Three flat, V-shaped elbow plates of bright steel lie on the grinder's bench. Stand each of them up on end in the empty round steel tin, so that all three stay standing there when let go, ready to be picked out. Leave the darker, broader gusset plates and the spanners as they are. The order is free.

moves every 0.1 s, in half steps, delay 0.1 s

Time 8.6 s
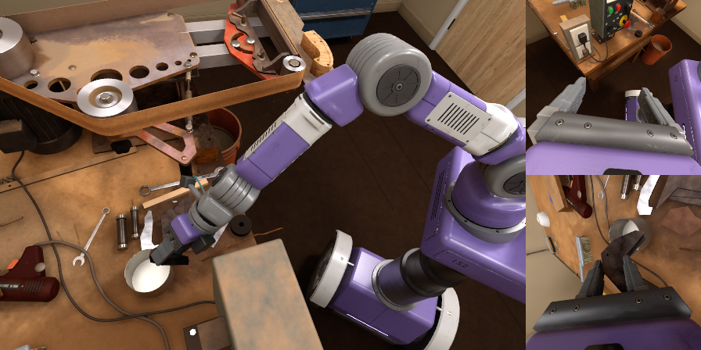C558 R471671300442575468558566548036e555575340 L629621223434567535547500588094e707539250

R472492489473518508500
R472496495473520508500
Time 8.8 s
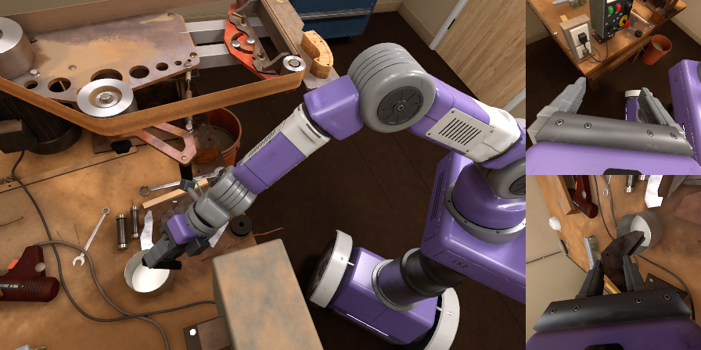C558 R468670298438569463559572536036e555576334 L629621223434567535547500588094e707539250

R476500498473520510500
R478500497475520510500
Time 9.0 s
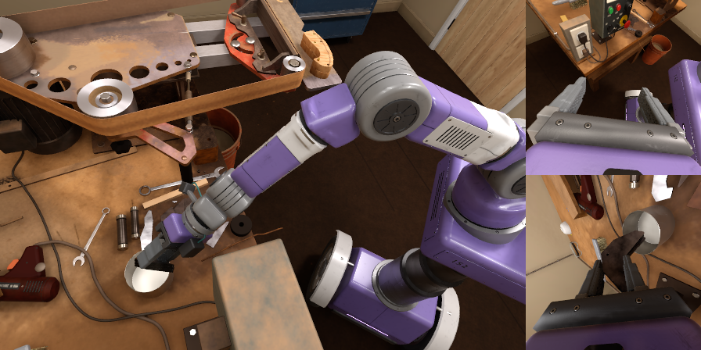C558 R465670297433563462559577523036e554578332 L629621223434567535547500588094e707539250

R481500501475520508500
R484500504478520507500
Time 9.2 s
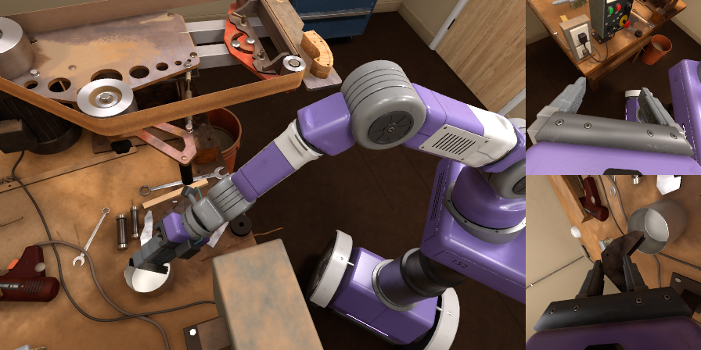C558 R462670297428557461558581511036e553581330 L629621223434567535547500588094e707539250

R488502505482516506500
R491500502486510505500
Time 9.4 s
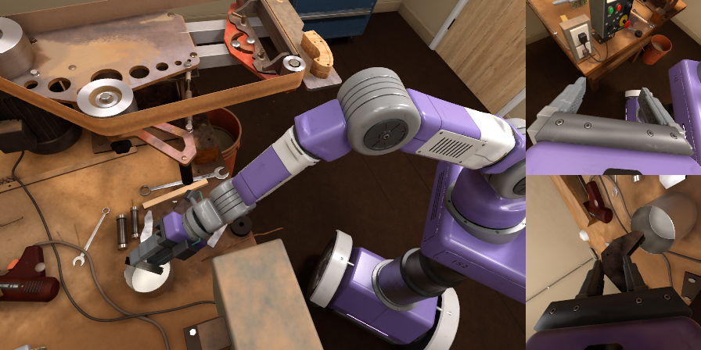C558 R460670298423552462556583499036e553583329 L629621223434567535547500588094e707539250

R495500503493506502500
R498498501498502501500
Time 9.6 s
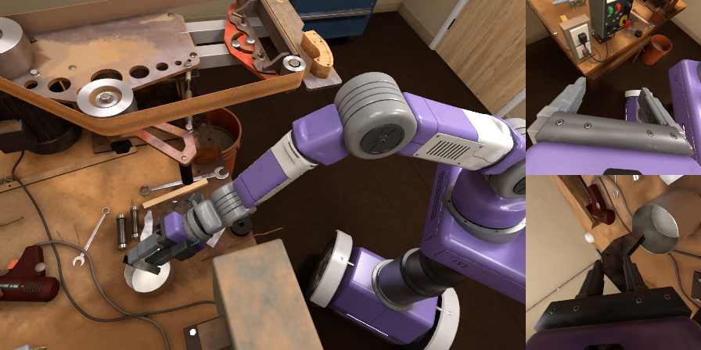C558 R459671298421548462555583493036e552584329 L629621223434567535547500588094e707539250

hold
hold
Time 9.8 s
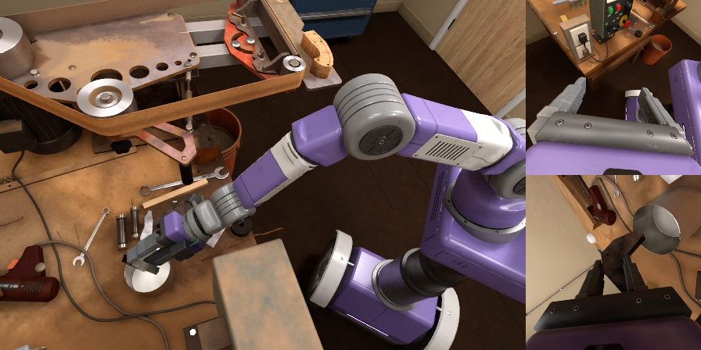C558 R459671298420548463554583491036e552585329 L629621223434567535547500588094e707539250

hold
R501522494
R501546488
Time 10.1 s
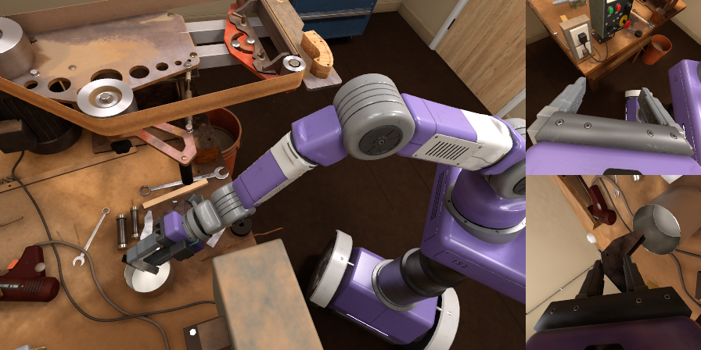C558 R459671298421548463554583491036e552585329 L629621223434567535547500588094e707539250

R500558485
R497554487
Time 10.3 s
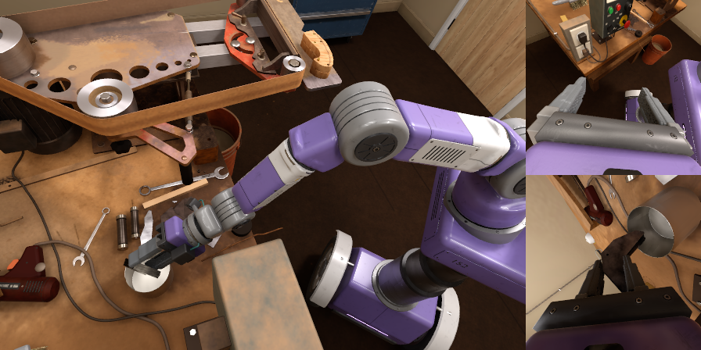C558 R459676297421548462554583491036e551589328 L629621223434567535547500588094e707539250

R499548489
R500540492
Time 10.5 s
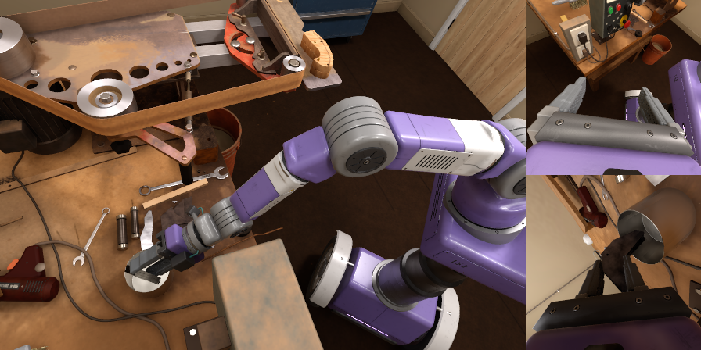C558 R459682295421548463554583491036e550595327 L629621223434567535547500588094e707539250

R500530494
R498520493
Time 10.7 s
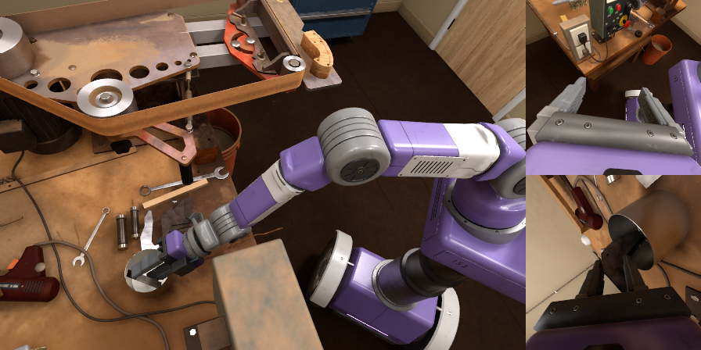C558 R458687294421548462554583491036e550600326 L629621223434567535547500588094e707539250

R499510496
R500504498
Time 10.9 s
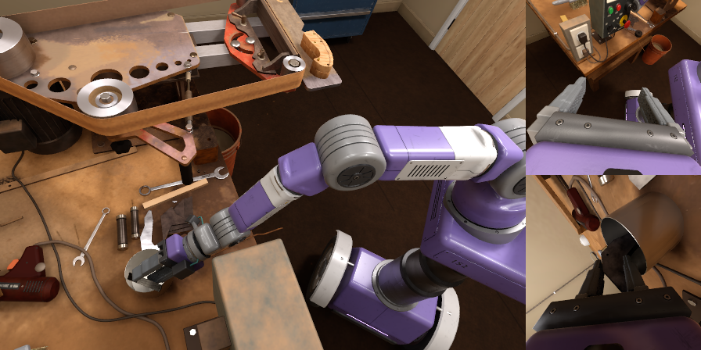C558 R458690293421548463554584491036e549603325 L629621223434567535547500588094e707539250

hold
R500502500498500500500
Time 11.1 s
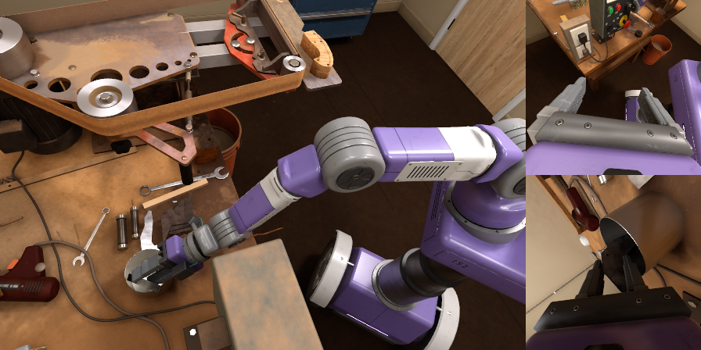C558 R458690293420547463554584491036e549603325 L629621223434567535547500588094e707539250

hold
hold
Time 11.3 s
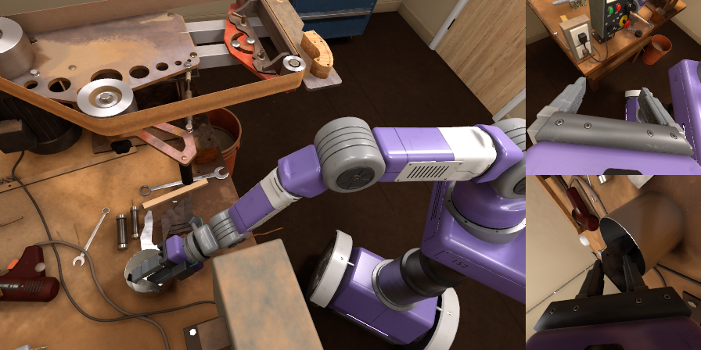C558 R458690293420547462554584491036e549603325 L629621223434566535547500588094e707539250

R500502498500500500510
R500502498500500500505
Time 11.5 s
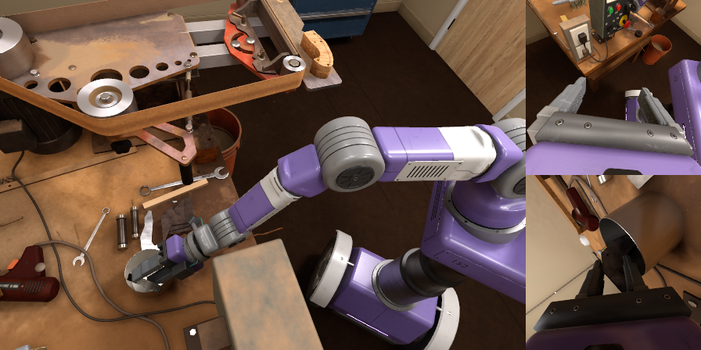C558 R458690293420547462554584491036e549603325 L629621223434566535547500588094e707539250

hold
hold
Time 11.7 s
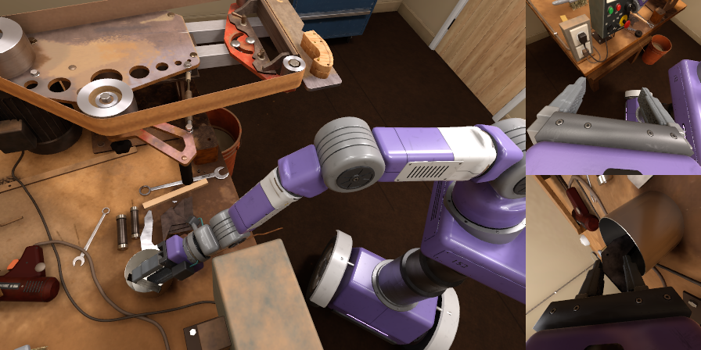C558 R458690293420547462554584491041e549603325 L629621223434567535547500588094e707539250

R500502502
R496502507
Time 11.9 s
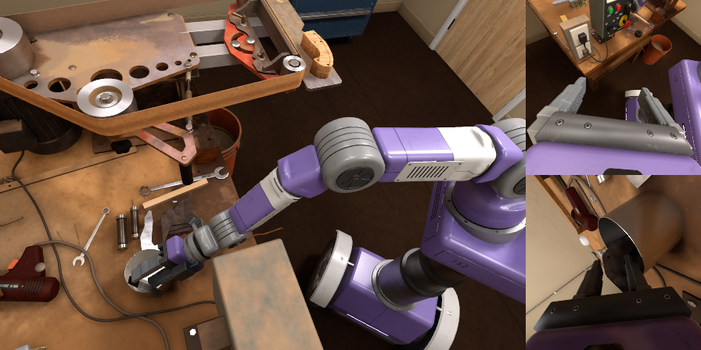C558 R458690293420547462554584491041e549603325 L629621223434567535547500588094e707539250

R492502515
R490504522
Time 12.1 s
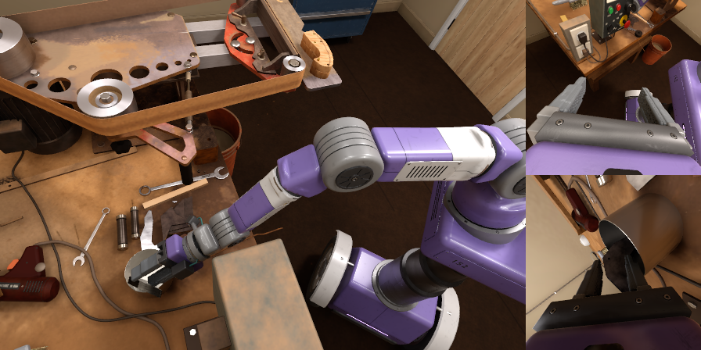C558 R458691294420547462554584490041e549604326 L629621223434567535547500588094e707539250

R491502527
R498486526500500500503
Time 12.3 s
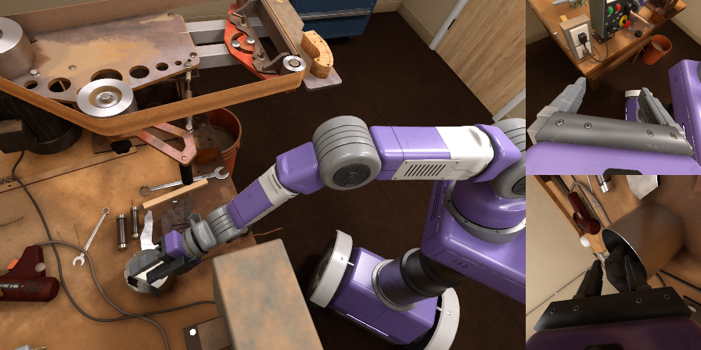C558 R456691297420547462554584491041e549605327 L629621223434567535547500588094e707539250

R507466522500500500513
R520446517
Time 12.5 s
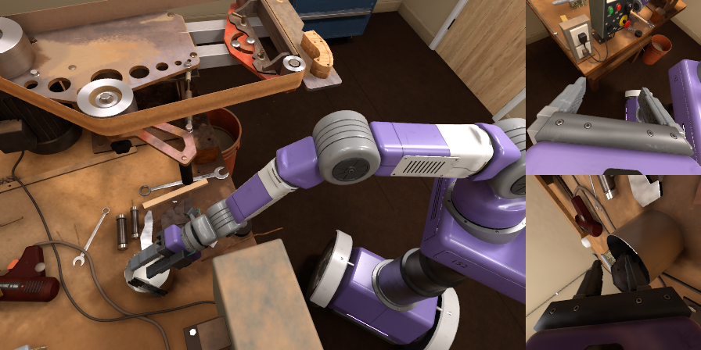C558 R456689299420547462554584490041e549604329 L629621223434567535547500588094e707539250

R534432511500500500531
R542424504e517408498
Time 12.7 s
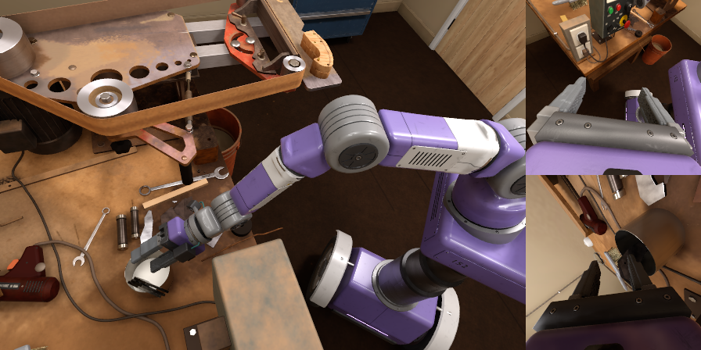C558 R459682301420547462554584490056e550597331 L629621223434567535547500588094e707539250

R545428503500500500521
R539440501
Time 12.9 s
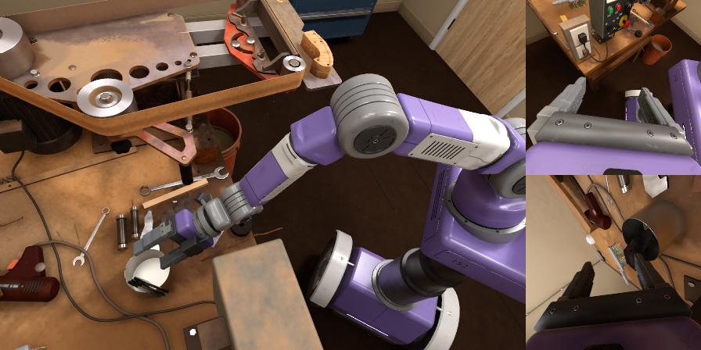C558 R464674302420547462554584490079e551586331 L629620223434567535547500588094e706539250

R529456501
R515478500
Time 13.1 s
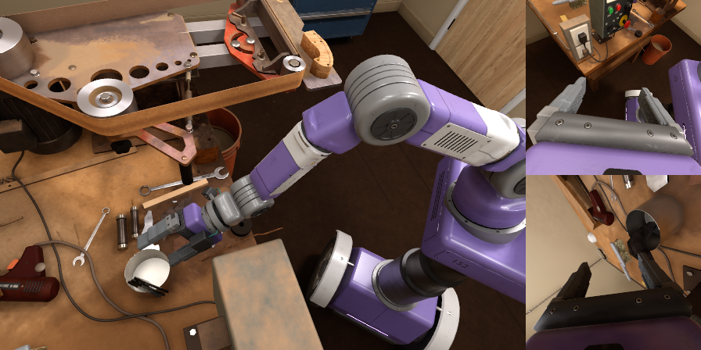C558 R468668302420547463554584490085e554578331 L629621223434566535547500588094e706539250

R504494499
hold
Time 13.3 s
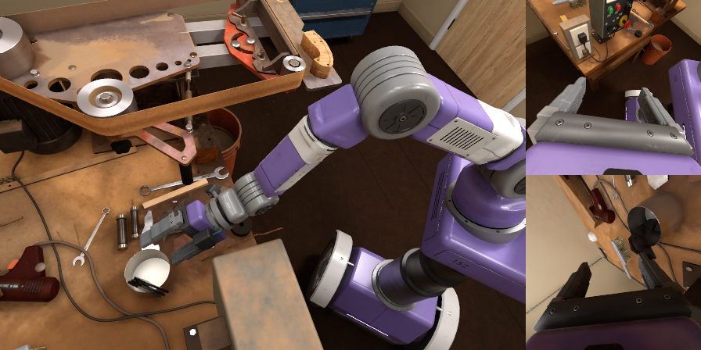C558 R470666302420547462554584490085e555575331 L629621223434566535547500588094e706539250

hold
hold
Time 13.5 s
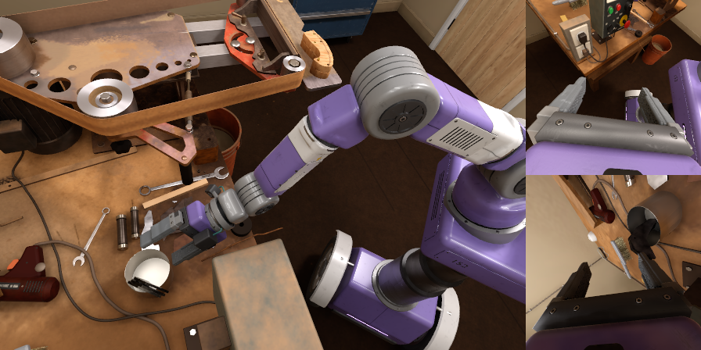C558 R470666302420547462554584490085e555575331 L629621223434567535547500588094e706539250

hold
R500500500
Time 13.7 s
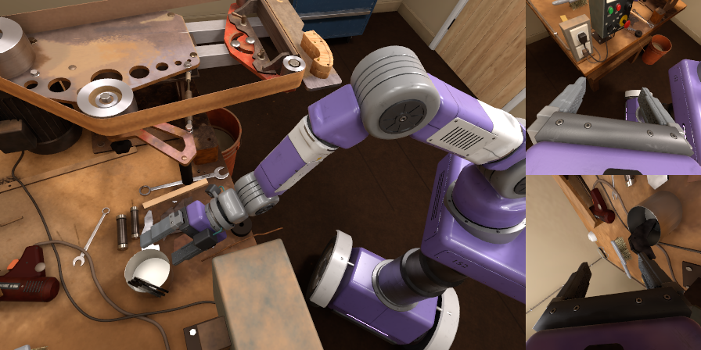C558 R470666302420547462554584490085e555575331 L629621223434567535547500588094e706539250

hold
hold
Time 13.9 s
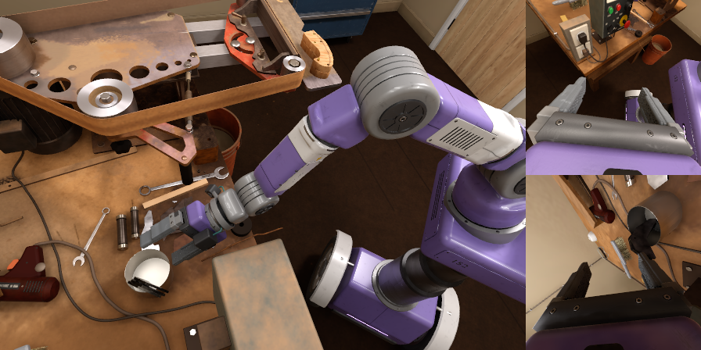C558 R470666302420547462554584490085e555575331 L629621223434567535547500588094e706539250

hold
hold
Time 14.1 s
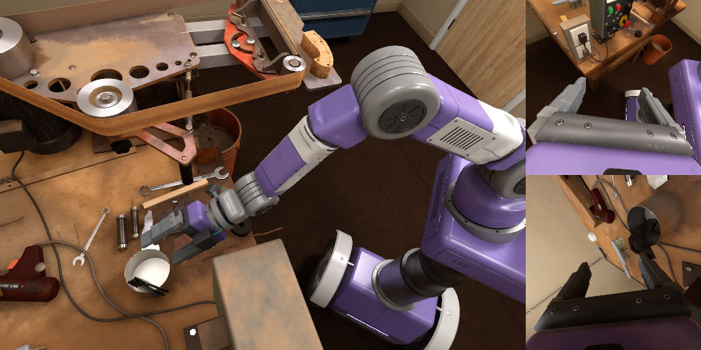C558 R470666302420547462554584490085e555575331 L629621223434567535547500588094e706539250

done
